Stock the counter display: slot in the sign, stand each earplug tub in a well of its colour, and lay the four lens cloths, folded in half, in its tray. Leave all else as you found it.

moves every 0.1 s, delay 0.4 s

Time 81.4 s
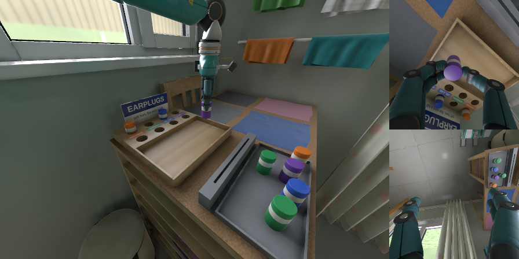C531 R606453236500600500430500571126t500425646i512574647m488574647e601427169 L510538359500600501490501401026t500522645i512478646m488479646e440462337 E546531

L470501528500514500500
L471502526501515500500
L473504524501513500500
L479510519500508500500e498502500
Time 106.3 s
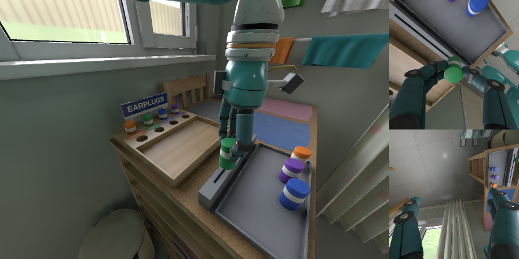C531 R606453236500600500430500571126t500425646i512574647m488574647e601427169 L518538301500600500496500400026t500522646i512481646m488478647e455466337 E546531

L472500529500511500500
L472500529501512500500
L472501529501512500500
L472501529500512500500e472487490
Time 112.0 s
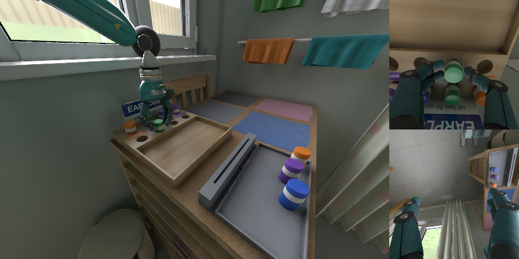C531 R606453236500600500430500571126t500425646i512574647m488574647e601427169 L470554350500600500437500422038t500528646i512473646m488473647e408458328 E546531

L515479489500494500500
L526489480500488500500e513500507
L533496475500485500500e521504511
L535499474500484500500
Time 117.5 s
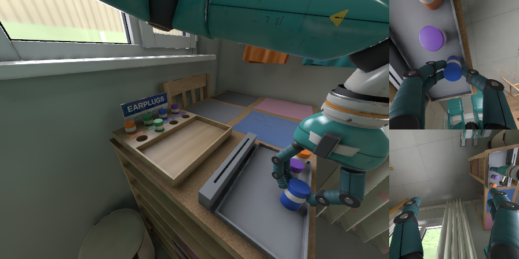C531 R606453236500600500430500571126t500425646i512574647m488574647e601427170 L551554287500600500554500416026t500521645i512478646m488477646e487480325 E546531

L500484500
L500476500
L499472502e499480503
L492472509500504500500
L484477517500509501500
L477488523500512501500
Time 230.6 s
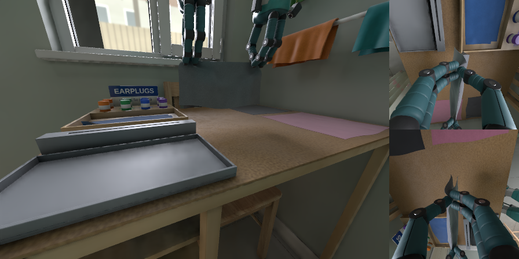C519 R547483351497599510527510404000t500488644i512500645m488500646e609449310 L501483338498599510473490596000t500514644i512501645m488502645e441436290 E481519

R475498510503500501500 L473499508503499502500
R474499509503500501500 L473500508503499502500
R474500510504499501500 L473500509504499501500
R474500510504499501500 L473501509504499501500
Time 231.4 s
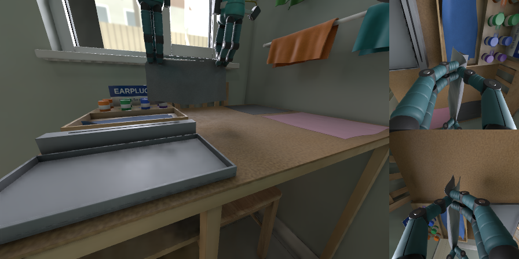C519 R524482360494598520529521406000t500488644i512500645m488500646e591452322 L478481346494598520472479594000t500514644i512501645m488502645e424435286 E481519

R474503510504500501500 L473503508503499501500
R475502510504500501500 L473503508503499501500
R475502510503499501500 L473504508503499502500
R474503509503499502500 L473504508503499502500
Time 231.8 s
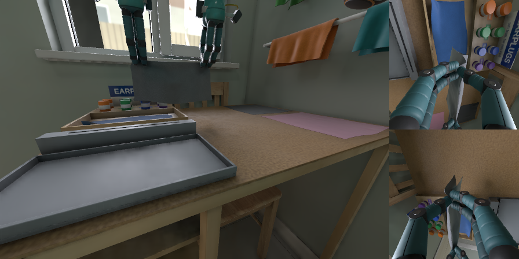C519 R512482365492597524529526408000t500488644i512500645m488500646e582452326 L467481350492597525471474592000t500514644i512501645m488502645e417436284 E481519

R474502510504500502500 L473503509503499501500
R475502510504500501500 L473503509504499501500
R475503509504500501500 L473504508504499501500
R474503509503500501500 L473504508503499502500
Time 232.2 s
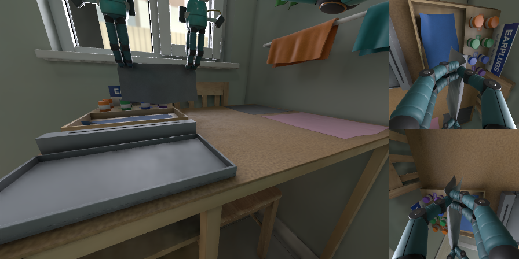C519 R501483369491595529530530409000t500488644i512500645m488500646e572453328 L456483354490595529471469591000t500514644i512501645m488502645e411437282 E481519

R474502510503499501500 L473503508503499502500
R475502510504499501500 L473503508503499501500
R476503510504500501500 L473504508503499501500
R477505509503500501500 L476505508503499501500
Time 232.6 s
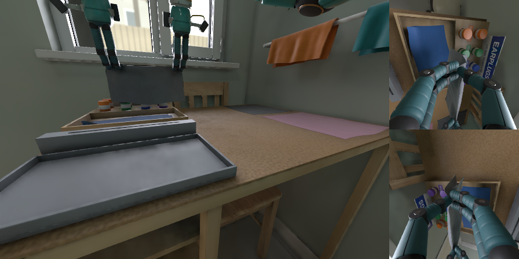C519 R490484374488594533530535411000t500488644i512500645m488500646e562454330 L445484358489593534470464589000t500514644i512501645m488502645e405439279 E481519

R482507507503499501500 L480508506503499501500
R490510504 L488511503
R496513502 L495513501
R500511502 L498511501
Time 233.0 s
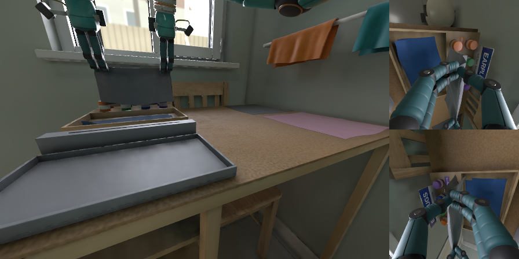C519 R478485378487592537530540413000t500488644i512500645m488500646e552454330 L434485362487592538470460587000t500514644i512501645m488502645e401441277 E481519

R501507501 L498508501
hold
L499502499
hold
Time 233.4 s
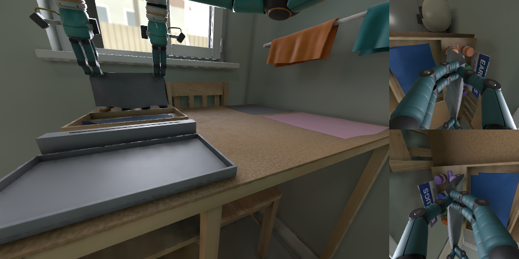C519 R473489380486591539531542415000t500488644i512500645m488500646e547456329 L428489364486591540470458585000t500514644i512501645m488502645e398443276 E481519

R501501501 L499501500
hold
hold
hold
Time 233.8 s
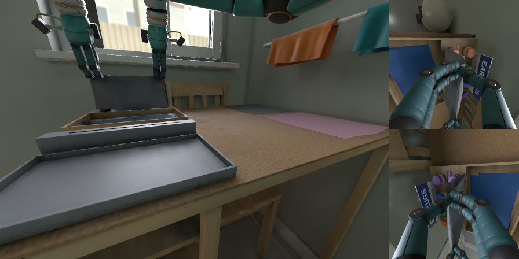C519 R473491380486591539531542415000t500488644i512500645m488500646e548457329 L428491364486591540470458585000t500514644i512501645m488502645e398444276 E481519

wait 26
R502500499 L500501498
R503500496 L501501495
R504500494 L501501493
R504500492 L502502492e496495495
R504503491 L503504490e495497495
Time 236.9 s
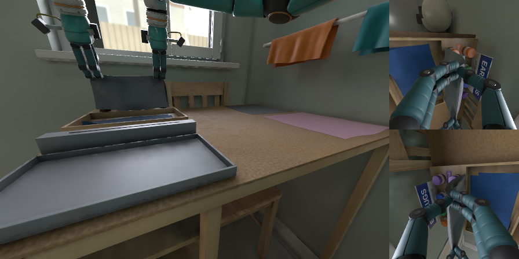C519 R473491380486591540531542415000t500488644i512500645m488500646e548457329 L428491364486591540470458585000t500514644i512501645m488502645e398444276 E481519

R505505492499501500500 L503506490499500500500e495501496
R504509493 L502510492e496504498
R503511495499500499500 L501511495498500500500e498503499
R503511495498500499500 L501511494497500499500
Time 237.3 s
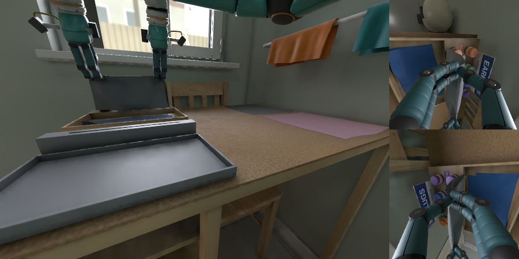C519 R474492378486591540531542415000t500488644i512500645m488500646e550457330 L429491362486591540470458585000t500514644i512501645m488502645e397443274 E481519

R504509493497500499500 L502510493497499499500
R504509492496500499500 L502510492497499499500
R504509492496501499500 L502510491496500499500
R504508492496501498500 L502509491496500498500
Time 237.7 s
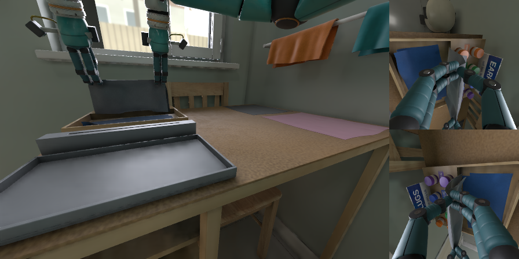C519 R475495374486591539531541414000t500488644i512500645m488500646e552459330 L430495358486591539470459586000t500514644i512501645m488502645e395444273 E481519

R505508491496500498500 L503509490496500498500
R504508491496500498500 L503508490496500499500
R504507491496500499500 L503508491496500499500
R504507492496500499500 L502507492496500498500
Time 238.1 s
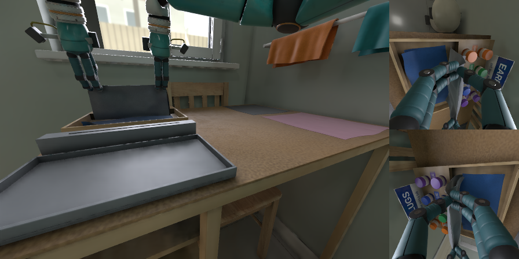C519 R476499371487593534531537412000t500488644i512500645m488500646e553461330 L431498355487593535469463587000t500514644i512501645m488502645e394445273 E481519

R504506494497500498500 L502506493496499499500
R503505495497500499500 L501506494497499499500
R503504496 L501505496498500499500
hold
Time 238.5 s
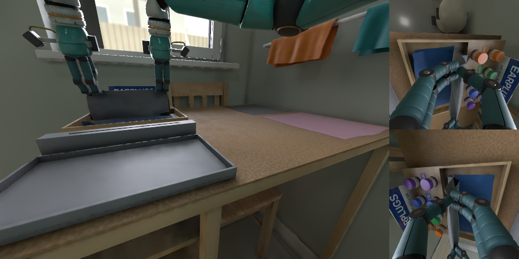C519 R478503366489595528532530410000t500488644i512500645m488500646e553462330 L433502350490595529469469590000t500514644i512501645m488502645e394446273 E481519

L500501499
R501500500500501499500
hold
hold
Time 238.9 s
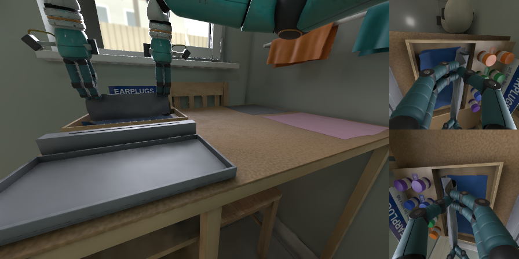C519 R479505364490596524533526409000t500488644i512500645m488500646e554463330 L434504348491596525468474591000t500514644i512501645m488502645e393447273 E481519

R501500501500500500500
hold
hold
hold
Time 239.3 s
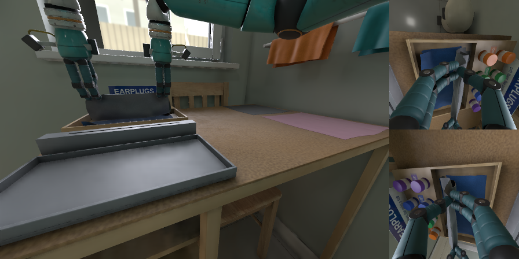C519 R479505364491597524532526409000t500488644i512500645m488500646e554463330 L434504348492597525468474591000t500514644i512501645m488502645e393447273 E481519

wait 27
R501498500
R501496499499500500500
R501494499 L499500499
R501493499498500499500 L499499499
R502492498 L499499500
R502492497498500499500 L499499500
R501493498 L499499500
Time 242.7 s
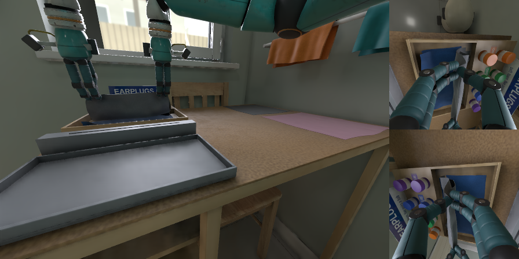C519 R474506360491597524534525410000t500488644i512500645m488500646e549465328 L429506344491597524466474590000t500514644i512501645m488502645e390449268 E481519

R501494498499501499500 L499499500
R501495499499501499500
R501496499
R501498500499500500500
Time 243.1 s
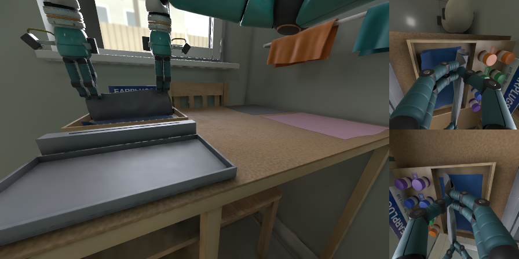C519 R479501362492597521533523408000t500488644i512500645m488500646e553461330 L434504348492597525468474591000t500514644i512501645m488502645e393447273 E481519

hold
hold
hold
hold
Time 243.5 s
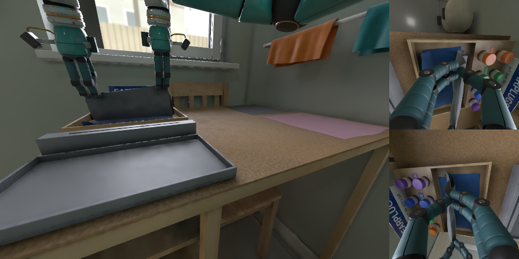C519 R479499362493598520533521408000t500488644i512500645m488500646e552460330 L434503348492597525468474591000t500514644i512501645m488502645e393447273 E481519

R501497500 L499496500499500500500
R501493501 L499492500498500500500
R501489502499500499500 L500487500498500499500
R501487502498500499500 L499483500497499499500
R500485503497500499500 L499479501496499499500
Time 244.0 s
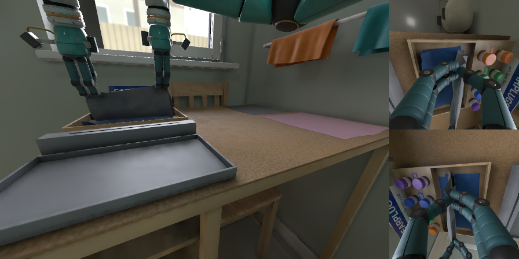C519 R479499362493598519533520408000t500488644i512500645m488500646e552460330 L434503347492597524468474591000t500514644i512501645m488502645e393447273 E481519

R500483504497500499500 L500477501495500499500
R501483502498500499500 L500477499495500498500
R502484498498500499500e498484498 L501478496495500498500
R505488490497500499500e504481499 L503484489496500499500
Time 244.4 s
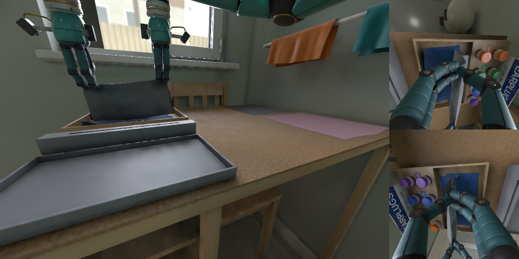C519 R479495362493598518533519408000t500488644i512500645m488500646e551458330 L434497347493597521467477592000t500514644i512501645m488502645e395445273 E481519

R508491484497500499500e510484499 L506490482497500499500e496491493
R509495480498500499500e513487499 L508496478497499499500
R509498478498501499500 L508499477
R510500477498501499500 L508501477498500499500
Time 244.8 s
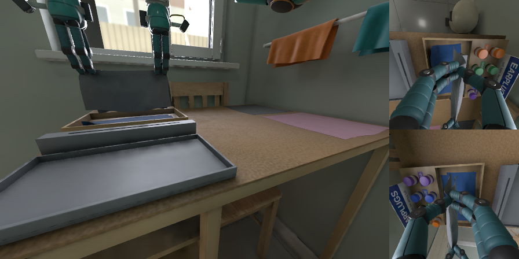C519 R474489359494599513535514407000t500488644i512500645m488500646e544454327 L430488342495599513465486593000t500514644i512501645m488502645e395443270 E481519

R510500478498500499500 L508501477497500499500
R510500478497500499500e512494499 L508501477497500499500
R510500477497500499500e511489498 L508500477497500499500
R509500477497500499500e512492498 L508500476
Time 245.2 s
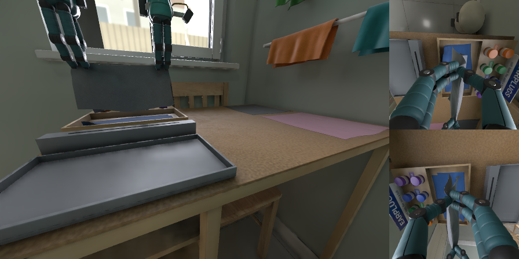C519 R483485353496599510533511406000t500488644i512500645m488500646e553447328 L438485336497599510467489594000t500514644i512501645m488502645e395438271 E481519

R509500477498500499500 L508501476498500499500
R510504478498500498500 L508504478497500499500
R509508480497500498500 L507508480
R506513487 L505514487498499500500
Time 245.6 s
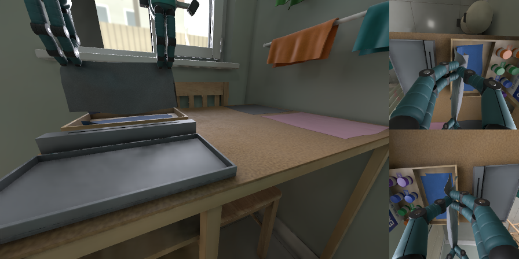C519 R486485343497600507534507406000t500488644i512500645m488500646e559445328 L442484326498600507467493594000t500514644i512501645m488502645e392437268 E481519

R503517494 L502517493
R502517498 L501517497
R502514499 L500514498
R501509499 L500511499
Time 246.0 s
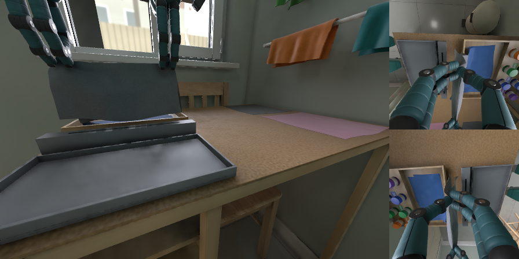C519 R490487333499600503534504406000t500488644i512500645m488500646e562444328 L445487317499600504467495594000t500514644i512501645m488502645e389437265 E481519

R501506500 L500507500
R501504500 L500504500
hold
hold
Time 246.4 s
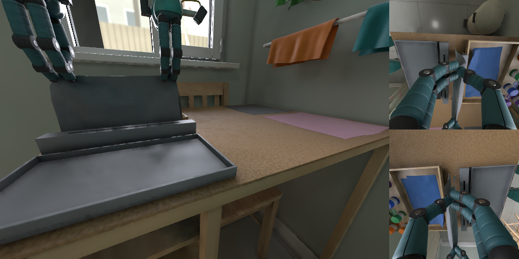C519 R486495329499600503536503407000t500488644i512500645m488500646e559449327 L441495312499600503465496593000t500514644i512501645m488502645e385441260 E481519

hold
hold
hold
hold
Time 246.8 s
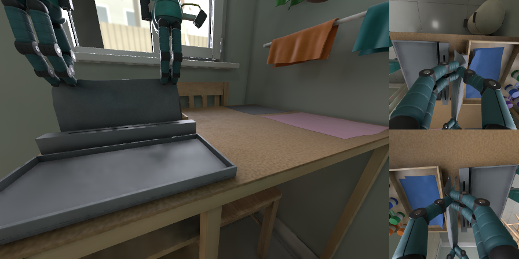C519 R490495332499600503534503406000t500488644i512500645m488500646e564448329 L445494316499600503466496594000t500514644i512501645m488502645e388440265 E481519

hold
R500501503 L499501502
R499501505 L498502505
R498502507 L496503507
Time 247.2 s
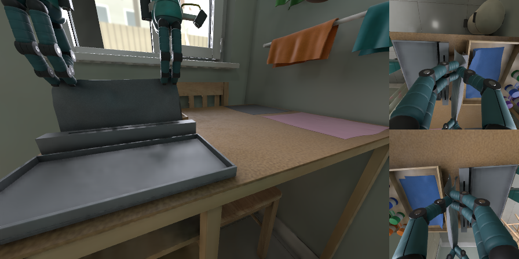C519 R490495332499600503534503406000t500488644i512500645m488500646e564448329 L445494316499600503466496594000t500514644i512501645m488502645e388440265 E481519

R497502510501501501500 L496503509501500500500
R496503512 L495503511
R496503513501500500500 L495504513
R496504513 L494505514501500501500
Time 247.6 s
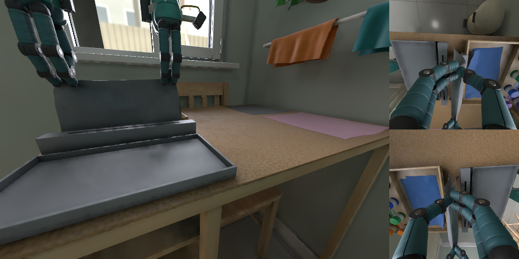C519 R490495333499600503534503406000t500488644i512500645m488500646e563449329 L445494317499600503466496594000t500514644i512501645m488502645e388441266 E481519

R496505513501500500500 L494505513
R496506513502500500500 L495505512501500500500
R496506513 L495506513502500500500
R496506513501500501500 L495507513502500501500
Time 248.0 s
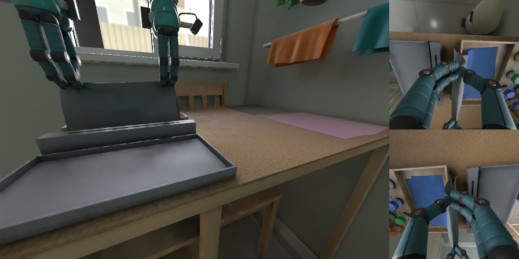C519 R488496339498600504533504406000t500488644i512500645m488500646e562449329 L443496322499600504466496594000t500514644i512501645m488502645e389442267 E481519

R496507512501500501500 L495508512
R497508512502500500500 L495509511501500501500
R497509512502500500500 L495509511502500501500
R496509511502501501500 L495509512502500501500
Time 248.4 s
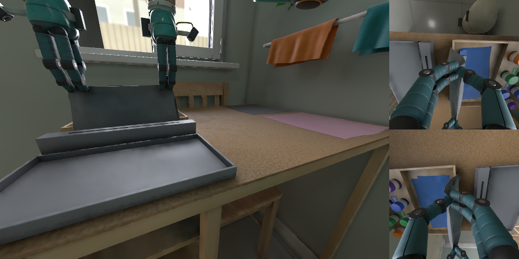C519 R486499344498600506534506406000t500488644i512500645m488500646e560451329 L441498328498600506467494594000t500514644i512501645m488502645e390443269 E481519

R496508511502501501500 L495509512502500501500
R497509512502500501500 L495509511502499501500
R497509512 L495510510502499500500
R497509511502500500500 L495510511502500500500
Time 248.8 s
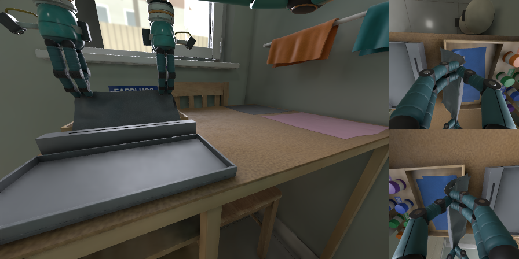C519 R484502349497600508534508406000t500488644i512500645m488500646e558453330 L439501333497600508467492594000t500514644i512501645m488502645e392445271 E481519

R497509511502500500500 L495509511502500501500e503501503
R497509510 L496509509
R498507508501500501500 L496507508501500501500
R498506506502500501500 L497506506501500501500
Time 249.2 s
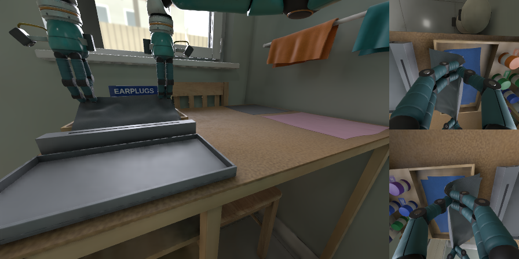C519 R482505354496599510533511406000t500488644i512500645m488500646e556455330 L437505338497599510466489594000t500514644i512501645m488502645e393448272 E481519

R499504505 L498505505
R500502503 L498503503501500500500
hold
hold
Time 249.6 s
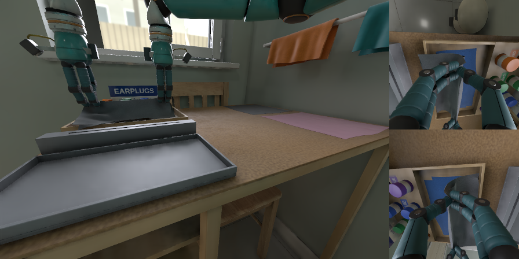C519 R481509358495599512534513407000t500488644i512500645m488500646e554456330 L436508342495599512467487593000t500514644i512501645m488502645e394449274 E481519

hold
R500501502 L499502502
R499503504 L498504503
R499504506501501500500 L497506505501500500500
R498505507 L496506507502500501500
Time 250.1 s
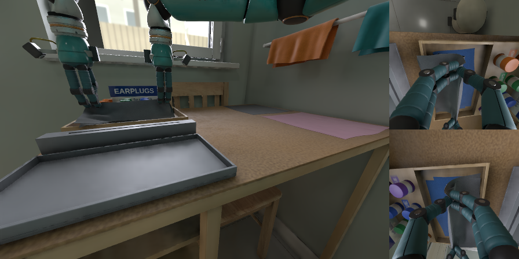C519 R480510359495599513534514407000t500488644i512500645m488500646e554457330 L436509343495599513467486593000t500514644i512501645m488502645e394449274 E481519

R497506508502500500500 L495507508
R496507509 L494508509501500501500
R496507510502500501500 L495509509502500501500
R497507510 L495508509
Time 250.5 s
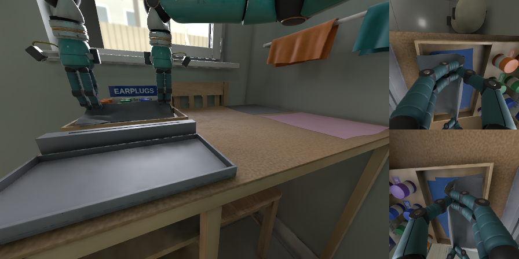C519 R480511361495599514533515407000t500488644i512500645m488500646e553457330 L435510345495599514467485593000t500514644i512501645m488502645e394450274 E481519

R497507510 L494508509
R496508510501500500500 L494508510501499500500
R496508511 L494508510502499501500
R496507511502500500500 L494507510
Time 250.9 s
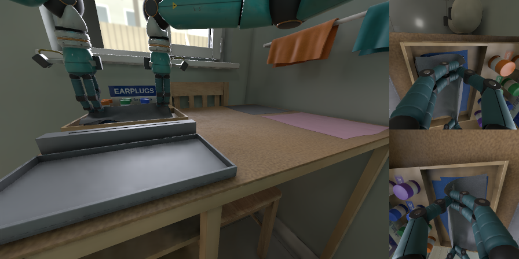C519 R478513364494599516533517407000t500488644i512500645m488500646e551459330 L433513348494599516467483593000t500514644i512501645m488502645e395452275 E481519

R497506510 L495507510
R497506509501501501500 L495506510501500500500
R497505509 L495506509
R498504508501500500500 L496505507501500501500
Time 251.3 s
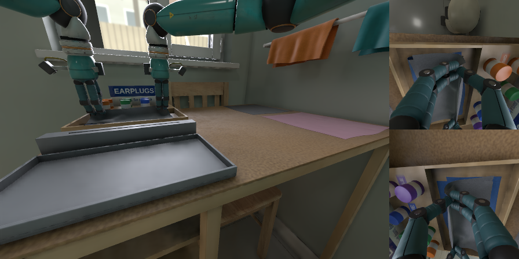C519 R476516369494598517533518408000t500488644i512500645m488500646e548461330 L431516353494598518467481593000t500514644i512501645m488502645e397454277 E481519

R499503506 L497504505501500501500
R499502504 L497502504
L498502502
hold
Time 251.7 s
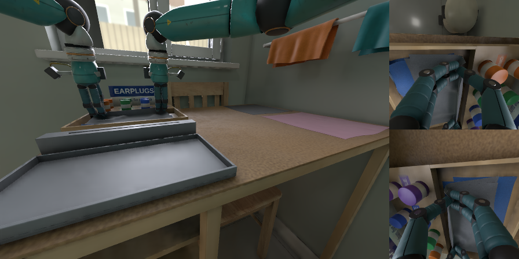C519 R474518373493598518533519408000t500488644i512500645m488500646e545462329 L430518357494598518467481592000t500514644i512501645m488502645e399456279 E481519

hold
hold
Rt500514494i500491495m500489494 Lt500488495i500509495m500509495
Rt500506498i500502499m500501498 Lt500494498i500498498m500498498
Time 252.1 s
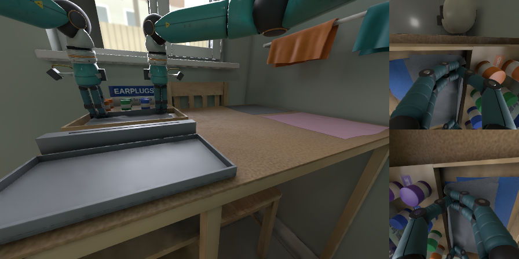C519 R474519374493598519533520408000t500488644i512500645m488500646e543463329 L429519358493598519467480592000t500514644i512501645m488502645e400456279 E481519

Rt500496500i500514501m500514500 Lt500502501i500486501m500485501
Rt500492501i500517501m500517500 Lt500506502i500482501m500481501
Rt500491502i500516501m500516501 Lt500508503i500484502m500482502
Rt500495501i500508501m500509501 Lt500505501i500492501m500491501
Rm500503501 Lt500501500
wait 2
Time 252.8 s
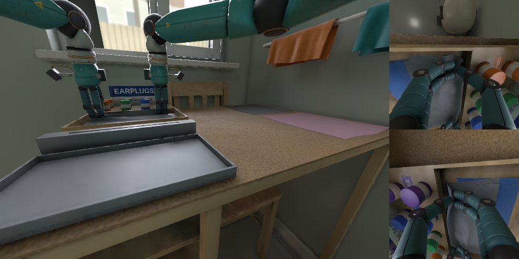C519 R474519375493598519533520408002t500487644i512507645m488507645e544462329 L429519358493598519467480592003t500513644i512493645m488494645e400456279 E481519

hold
L501500499
R500500499
hold
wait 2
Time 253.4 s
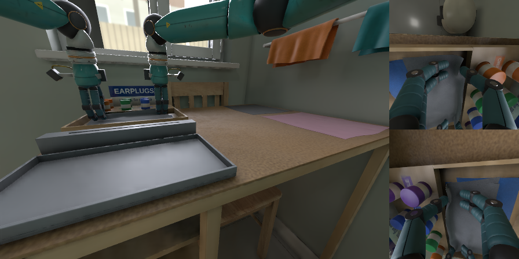C519 R474519375493598519533520408021t500481645i512519647m488518647e544462329 L429519358493598519467480592020t500519645i512482647m488482647e400457279 E481519

hold
R500496500 L500496500
R500491499 L500491499
R501486498499500500500 L501486498
R501483497 L501482498499500499500
R502481495498500499500 L502480495497500499500
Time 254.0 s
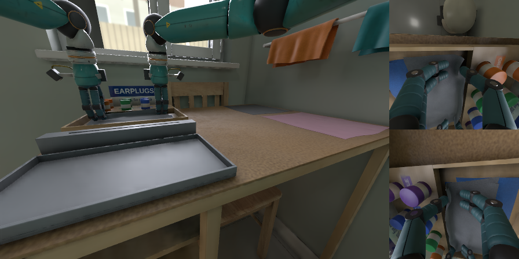C519 R474519374493598519533520408021t500481645i512519647m488518647e544462329 L429519358493598519467480592020t500519645i512482647m488482647e399456279 E481519

R504478492497500499500 L503479492496500499500
R505478490496500498500 L505479490496500499500
R506480489496500498500 L506479489496500498500
R505481489496500499500 L505480489496500498500
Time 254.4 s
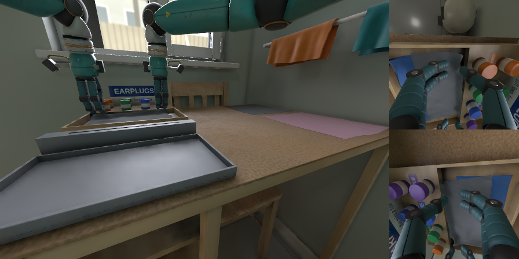C519 R474513373493598518533519408021t500481645i512519647m488518647e544460329 L429513357494598518467481592020t500519645i512482647m488482647e399454279 E481519

R505482490496500499500 L505482490496500499500
R504484491496500498500 L505485491497500499500
R504487492497500498500 L504487492497500499500
R502491494498500499500 L502490494
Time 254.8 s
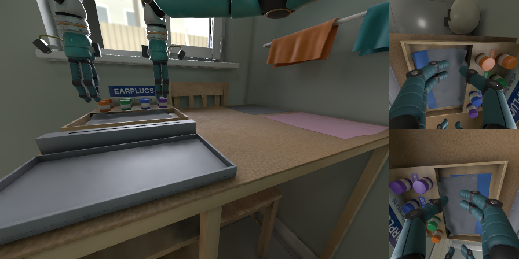C519 R476503369495599512533513407021t500481645i512519647m488518647e545455329 L431503352496599512467487593020t500519645i512482647m488482647e399449278 E481519

R502493497498500500500 L502493497498500499500
R501496498
L500499500
R500500500
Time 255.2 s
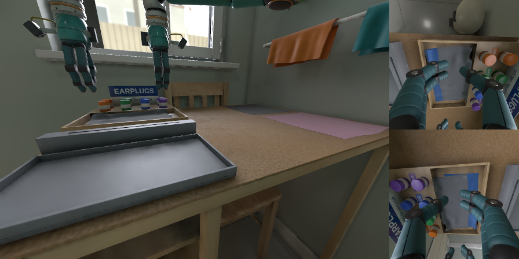C519 R478497365497600508533508406021t500481645i512519647m488518647e545451329 L433497348497600508467492594020t500519645i512482647m488482647e399446277 E481519

hold
R500501500 L500501500
R499504501 L501504501
R498508501499500499500 L501508502
R498512501 L501512503499500500500
R497516502498500499500 L502515503498500499500
